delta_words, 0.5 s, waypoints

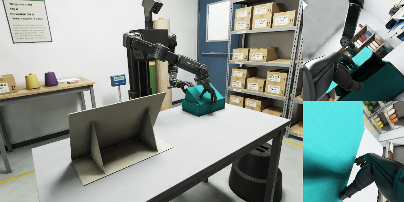R 340 388 1220, -35 87 -35, 92 39 5, 81, tips 13 -10 103, 18 89 104, 3 90 105, -11 90 102, -24 88 86. L 257 359 1400, 40 61 -68, -31 79 53, 52, tips 13 -7 105, 18 -72 105, 4 -72 105, -11 -72 102, -23 -74 92. Base. Camera 1281, -2 29 96, 100 5 0

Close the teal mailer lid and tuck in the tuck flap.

R left 2 down 4 away 2 tipright 1t500500500i500500500m500500500r500499500l501499501 L right 13 down 24 near 21 tipaway 0 close 1t500500500i500500500m499500500r500500500l500499500 B500500500
